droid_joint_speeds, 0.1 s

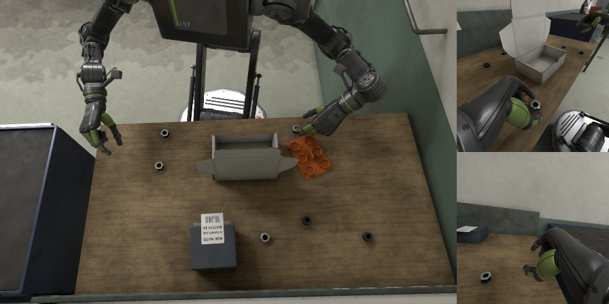R joints -1 41 -7 131 25 -43 52, 474 -190 951, 51 52 -69, 85 -16 50, 22, tips 15 21 125, 15 72 125, 6 43 74, -10 40 66, -22 39 60. L joints -23 37 46 117 95 -95 -9, 266 351 893, -20 -55 -81, -94 34 -1, 21, tips 15 -21 124, 15 -72 125, 6 -43 75, -10 -40 66, -21 -39 59. Torso joints 396. Base. Camera 771 244 1774, -38 -11 -92, -19 98 -4

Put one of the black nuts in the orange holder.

[0.00, 0.00, 0.00, 0.00, 0.00, 0.00, 0.00, 0.77, 0.000, 0.000, 0.000, 0.000, 0.000, 0.000, 0.000, 0.000, 0.000, 0.000, 0.000, 0.000, 0.000, 0.000, 0.000, -0.02, -0.01, 0.02, 0.01, 0.01, -0.01, -0.01, 0.78, 0.000, 0.000, 0.000, 0.000, 0.000, 0.000, 0.000, 0.000, 0.000, 0.000, 0.000, 0.000, 0.000, 0.000, 0.000, 0.000, 0.000, 0.000, 0.00]
